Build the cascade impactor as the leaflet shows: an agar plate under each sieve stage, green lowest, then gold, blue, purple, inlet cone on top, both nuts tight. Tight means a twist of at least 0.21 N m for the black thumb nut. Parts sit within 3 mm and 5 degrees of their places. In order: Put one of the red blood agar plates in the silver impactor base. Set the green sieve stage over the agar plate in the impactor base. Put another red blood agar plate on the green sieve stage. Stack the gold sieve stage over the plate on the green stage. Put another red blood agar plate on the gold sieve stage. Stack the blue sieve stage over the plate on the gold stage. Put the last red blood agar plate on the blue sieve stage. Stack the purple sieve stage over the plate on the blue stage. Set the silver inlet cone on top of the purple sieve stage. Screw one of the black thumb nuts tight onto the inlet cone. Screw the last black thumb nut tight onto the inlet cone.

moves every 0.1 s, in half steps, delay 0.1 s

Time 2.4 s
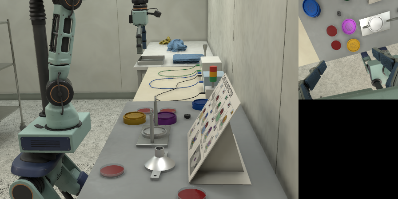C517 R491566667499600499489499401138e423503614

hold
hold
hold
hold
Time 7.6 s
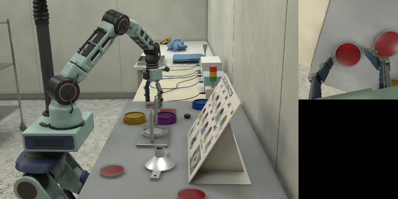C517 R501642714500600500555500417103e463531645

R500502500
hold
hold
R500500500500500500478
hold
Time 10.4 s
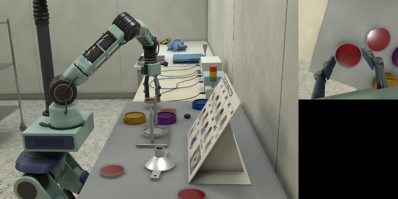C517 R498630706501600501556500417086e471529624

R466448412498494501500
R464458408496494502500e446448426
R463464402497494504500
R467470400497494504500e435458426
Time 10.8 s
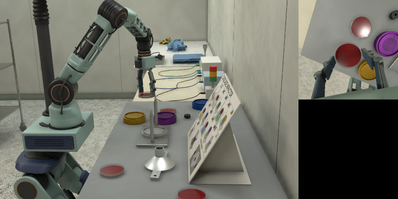C517 R490619687501600501560500420086e457516607

R471478400496494502500e432466429
R475484398496494502500e426470435
R478488401497492504500e426474444
R480490405497492504500e442488435
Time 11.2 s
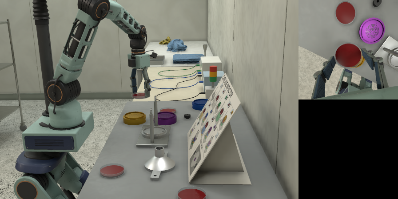C517 R484614665501600501564500423086e441509593

R485492404498494501500e460502422
R488492403498494501500
R493492398499494503500
R497496394499494503500
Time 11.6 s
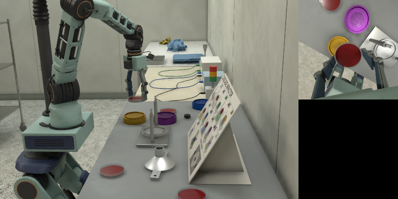C517 R481612644501600501568500426086e432511574

R509502392498494501500
R523510396498494501500
R541524405498494501500
R556536417498494501500
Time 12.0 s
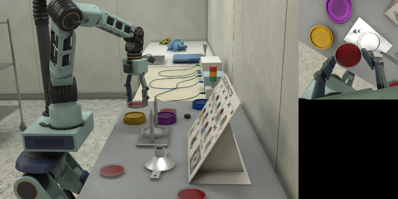C517 R483614622500600501571501430086e427518558

R561546435497494499500
R558550452
R547550469498498496500
R533546481499498498500e533520490
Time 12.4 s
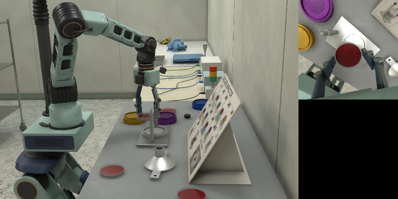C517 R495624609499600500573501432086e435523555

R520538490
R509528495
R504514500
hold
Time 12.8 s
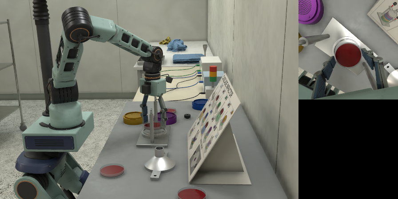C517 R499631607500600500574500433086e439525554

R500502500
hold
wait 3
R500502504
R501504506
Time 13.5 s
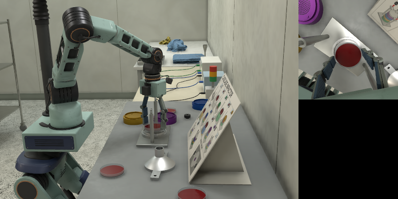C517 R499632607500600500574500433086e439525554

R501506506
R500506504
R501508502
R500510500
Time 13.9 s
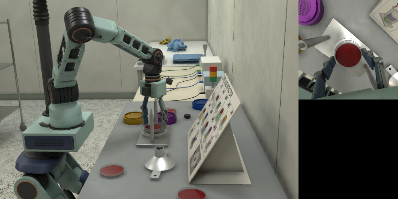C517 R499633608500600500574500433086e441525555

R500510500
R500510500
R500510500
R500508500
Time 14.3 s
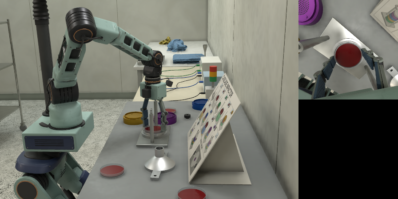C517 R499635608500600500574500433086e441526555

R500500500
hold
hold
hold
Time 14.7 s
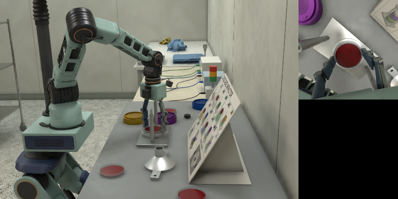C517 R499635608500600500574500433086e441526555

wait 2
R500500500500500500537
hold
R500498500
hold
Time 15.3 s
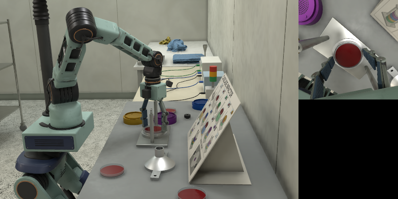C517 R499635608500600500574500433100e441526555

hold
hold
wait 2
R498492501
R499478503
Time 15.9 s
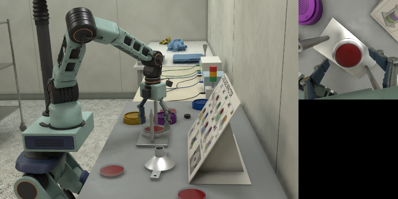C517 R499635608500600500574500433123e441525555

R503460514
R504444529
R511434548
R521430563e519486533
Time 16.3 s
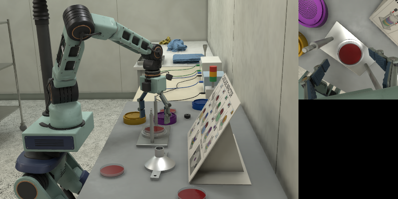C517 R499627611500600500574500433123e439523557

R538438573e540494538
R558450574e560502546
R578466563502500499500e573514546
R594476551e580526542
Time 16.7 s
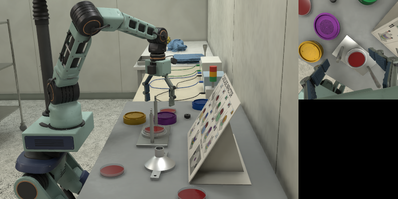C517 R510612628500600500574500433123e452522569

R601490534e580538538
R605500525e580546538
R606512518e575550536
R607522510e574554538
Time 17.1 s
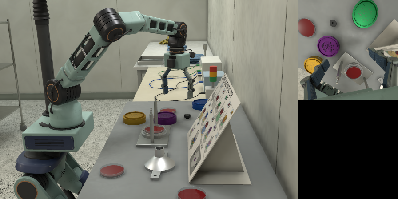C517 R529610634499600500574501433123e465529575

R604534505e567558538
R600542502e560562539
R592550500
R576554499
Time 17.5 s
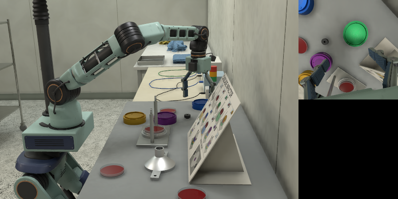C517 R554618636499600500574501433123e484546587

R560554498
R541552497
R525544496
R514534497
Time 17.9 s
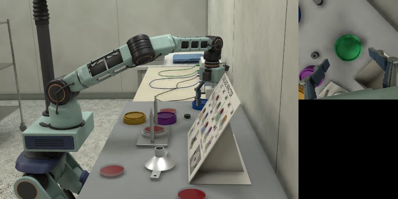C517 R565630636499600500574500433123e490555591

R506520499
R500508500
hold
R500500500
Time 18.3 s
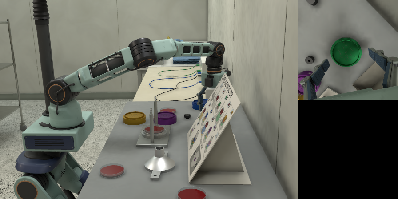C517 R566633636500600500574500433123e490556591

hold
R499508503
R496520506
R497532508e506516495
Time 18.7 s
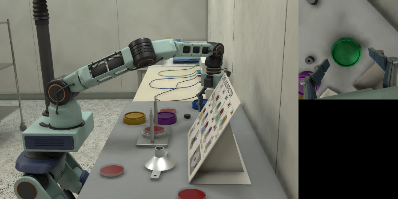C517 R566635636500600500574500433123e490556591

R499538507
R499538503
R499528503
R500518500
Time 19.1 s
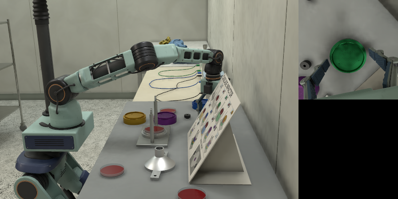C517 R565643638500600500574500433123e492560591

hold
hold
hold
R500500500500500500478
hold
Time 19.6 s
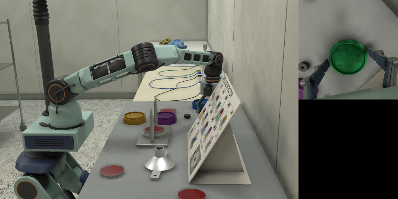C517 R565644638500600500574500433123e492560590

hold
hold
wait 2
R502500499500500500491
hold
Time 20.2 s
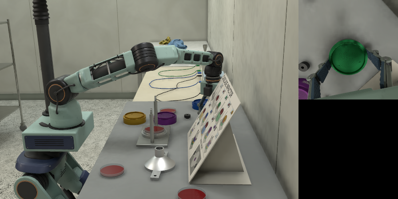C517 R565644638500600500574500433107e492560591

R500500500
hold
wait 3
R497484499
R493466499
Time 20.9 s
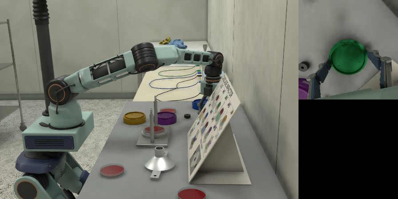C517 R565644638500600500574500433107e492559590

R481442498
R465428498500498500500
R447418493500496500500e463444467
R432416490501496502500
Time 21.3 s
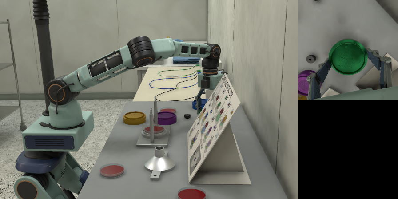C517 R560631637501600500575499433107e486549586

R426422482501494502500
R420428476499494503500
R414438463499494503500e432442452
R415450449499494503500
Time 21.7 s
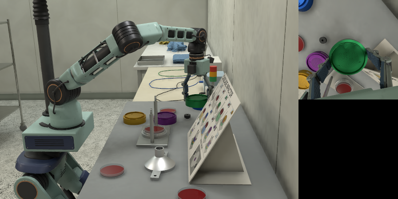C517 R543614633501600500577499437107e471534576

R420468433
R423484425500496504500
R424502422499494503500e420476440
R421518426499494503500
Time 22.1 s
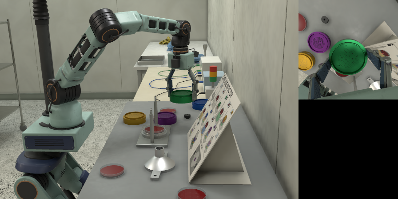C517 R526608618501600500580499439107e453526564

R420538445499494503500
R418552463499494503500
R426560482
R437562492501498502500e473504478
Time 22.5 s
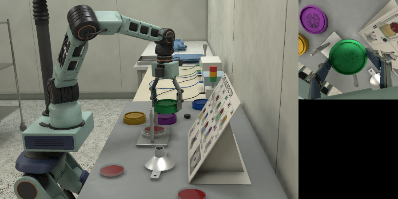C517 R508617608501600499582499443107e439523557

R457556500501498502500e492510484
R470550502501498502500
R484536504
R494524501
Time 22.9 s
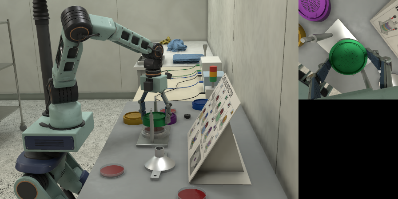C517 R500628608500600500583500444107e438524555

R497512499
hold
hold
hold
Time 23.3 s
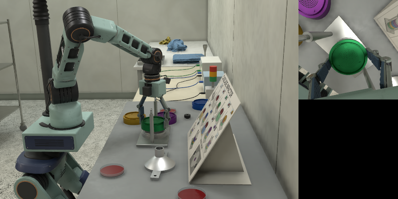C517 R498632608500600500583500444107e439525554

R502502499
R502506499
R501510502
R500510500
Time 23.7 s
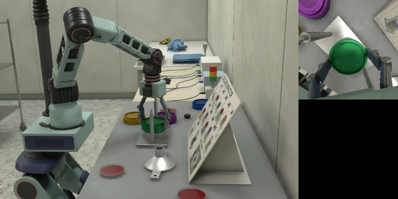C517 R499633608500600500583500444107e440525555

R499510498
R500510500
R500510500
R500510500
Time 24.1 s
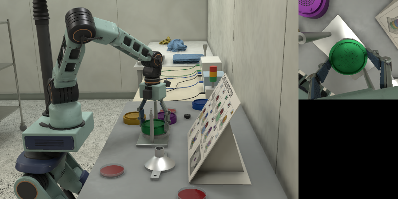C517 R499636608500600500583500444107e441526555

R500510500
R500510500
R500498500
hold
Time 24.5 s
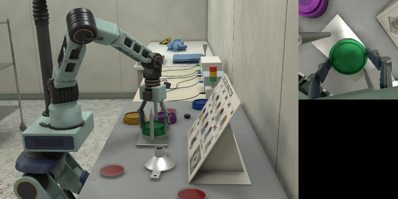C517 R499637608500600500583500444107e442526555

hold
hold
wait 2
R500500500500500500516
hold
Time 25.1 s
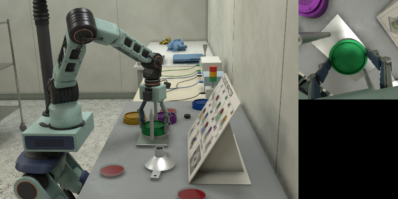C517 R499637608500600500583500444109e442526555

hold
hold
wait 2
R500498500
R499488498
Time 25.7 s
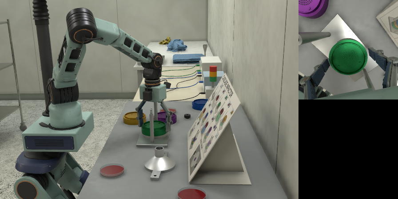C517 R499637608500600500583500444123e442526555

R497472495
R492456480
R486444460
R477440438e423496472
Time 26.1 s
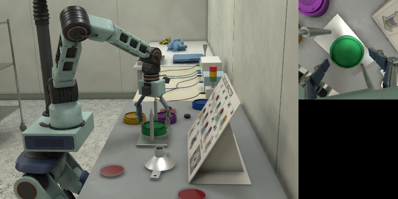C517 R497628603500600500583500444123e433523553

R470444421e414506463
R462458409e411512463
R453472405e410518465
R449484400e409524468
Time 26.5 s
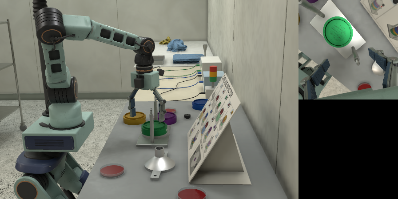C517 R489618584501600501583500444123e413526545

R447490401e412528473
R447496401e415530479
R445500402e420532485
R446508404e427534488
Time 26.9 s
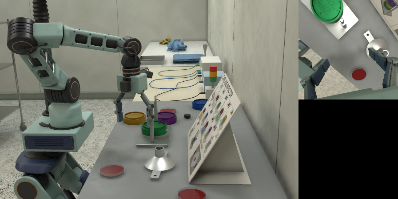C517 R479616566501600501583500444123e397531541

R446516404e433536492
R450526407e442536492
R453536409e449536493
R458548418e460536492
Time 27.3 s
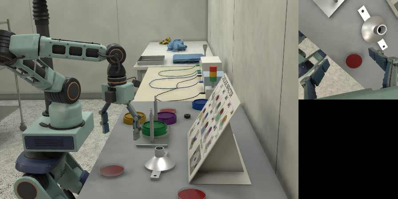C517 R466622543501600501583500444123e379541538

R465554432e470534491
R475554452e484526490
R484552468e493522490
R492542484e498516492
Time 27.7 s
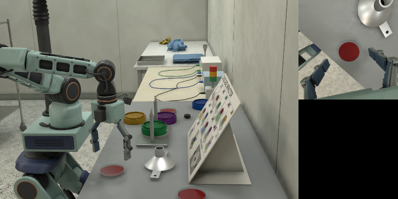C517 R461633532500600501583500444123e374548536

R496530493e502510495
R499516498498500501500e503504496
Re502500499
hold
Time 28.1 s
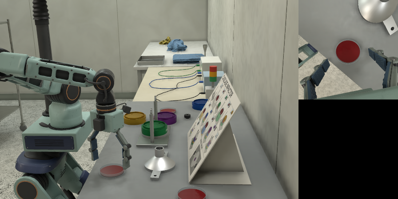C517 R460638531500600500583500444123e374550535

hold
R503508505500500500480
R506518508
R505520506
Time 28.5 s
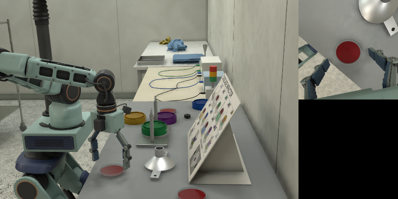C517 R461639532500600500583500444119e374550535

R503518501
R500510500
R500504500
hold
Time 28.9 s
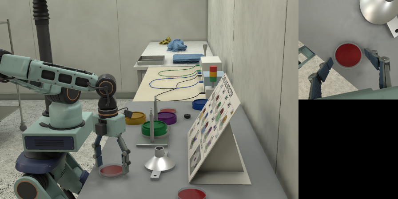C517 R461642532500600500583500444103e376551534

hold
R500500500500500500478
hold
hold
hold
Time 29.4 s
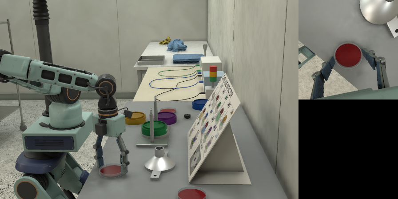C517 R461642532500600500583500444087e376551534

hold
hold
R500500500500500500492
hold
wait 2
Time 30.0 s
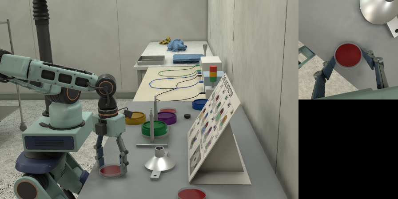C517 R461642532500600500583500444086e376551534

hold
R501484502
R500466509e496490509
R501448524e494480514
R502436539e497470520
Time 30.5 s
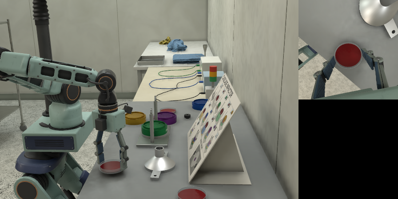C517 R461635535500600500583500444086e375548536

R506432560e503462523
R507432580e508460525
R509440592e512460523
R509450596e519464519
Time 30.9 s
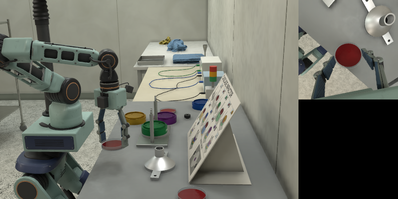C517 R463621550500600499583499444086e376539541

R515458603
R517466604
R520470604
R525472604
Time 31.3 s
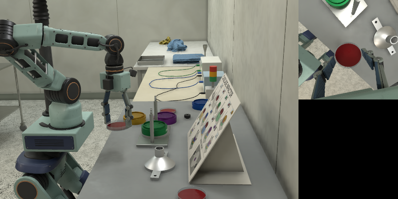C517 R466612572500600499583499444086e384530546

R530478606
R537482607
R547490600
R559500593
